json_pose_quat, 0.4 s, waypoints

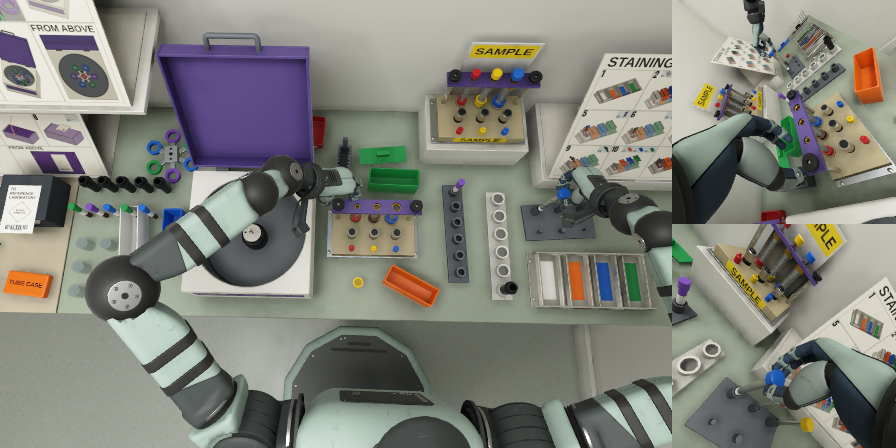R 538 -393 156, 0 1 -100, 100 2 0, 17, tips 14 22 104, 21 52 106, 6 52 105, -8 36 48. L 497 85 187, -1 0 -100, -36 93 0, 36, tips 12 -15 104, 20 -63 106, 5 -64 106, -8 -34 55. Base. Camera 228 81 1036, 25 1 -97, 4 -100 0
{"right": {"position": [0.538, -0.393, 0.156], "rotation": [0.005, -0.699, -0.715, -0.004], "gripper": 0.017, "thumb": [0.014, 0.022, 0.104], "index": [0.021, 0.052, 0.106], "middle": [0.006, 0.052, 0.105], "ring": [-0.008, 0.036, 0.048]}, "left": {"position": [0.497, 0.085, 0.187], "rotation": [0.004, 0.182, -0.983, 0.001], "gripper": 0.036, "thumb": [0.012, -0.015, 0.104], "index": [0.020, -0.063, 0.106], "middle": [0.005, -0.064, 0.106], "ring": [-0.008, -0.034, 0.055]}, "base": [0.000, 0.000, 0.000]}

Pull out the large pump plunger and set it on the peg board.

{"right": {"position": [0.538, -0.393, 0.151], "gripper": 0.003, "thumb": [0.014, 0.030, 0.102], "index": [0.019, 0.049, 0.105], "middle": [0.005, 0.049, 0.104]}, "left": {"thumb": [0.012, -0.014, 0.104], "ring": [-0.009, -0.034, 0.055]}}
